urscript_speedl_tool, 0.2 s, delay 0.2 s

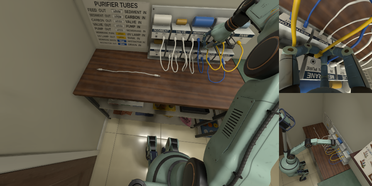R 405 378 557, -19 92 34, -98 -19 -3, 8, tips 0 -25 131, 4 -3 131, -6 -2 131. Base. Head 6 60. Camera 565, 0 87 50, 100 0 0

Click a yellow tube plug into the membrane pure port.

speedl(in_tool([0.000, 0.000, 0.000, 0.00, 0.00, 0.00]), a=5)
rq_move(230)
set_thumb([0.000, -0.010, 0.005])
set_index([0.015, 0.010, 0.010])
set_middle([-0.010, 0.005, 0.015])
set_base([0.000, 0.000, 0.00])
set_head([0.00, 0.00])
